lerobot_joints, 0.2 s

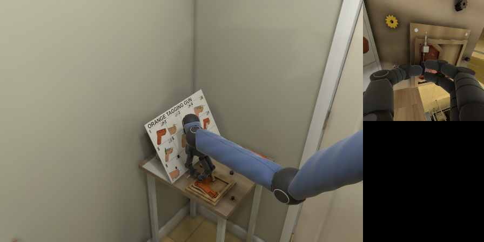R joints 22 19 20 63 33 -113 139, 670 -647 35, -26 20 -95, -91 29 30, 3, tips 0 -14 159, 15 11 160, -15 11 160. Torso joints 931. Base. Camera 372 378 1056, 30 -78 -56, -94 -35 -1
{"j1.pos": 22.4, "j2.pos": 18.8, "j3.pos": 19.7, "j4.pos": 63.1, "j5.pos": 32.5, "j6.pos": -112.6, "j7.pos": 139.0, "grip.pos": 2, "thumb_x.pos": 0.0, "thumb_y.pos": -14.3, "thumb_z.pos": 158.8, "index_x.pos": 15.2, "index_y.pos": 11.0, "index_z.pos": 160.5, "middle_x.pos": -15.2, "middle_y.pos": 11.2, "middle_z.pos": 160.4, "t1.pos": 931.3, "forward.pos": 0.0, "left.pos": 0.0, "turn_left.pos": 0.0}

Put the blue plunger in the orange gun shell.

{"j1.pos": 22.4, "j2.pos": 18.8, "j3.pos": 19.8, "j4.pos": 62.8, "j5.pos": 32.6, "j6.pos": -112.2, "j7.pos": 138.9, "grip.pos": 0, "thumb_x.pos": 0.0, "thumb_y.pos": -11.9, "thumb_z.pos": 157.9, "index_x.pos": 15.2, "index_y.pos": 8.5, "index_z.pos": 159.3, "middle_x.pos": -15.2, "middle_y.pos": 9.3, "middle_z.pos": 160.2, "t1.pos": 931.2, "forward.pos": 0.0, "left.pos": 0.0, "turn_left.pos": 0.0}
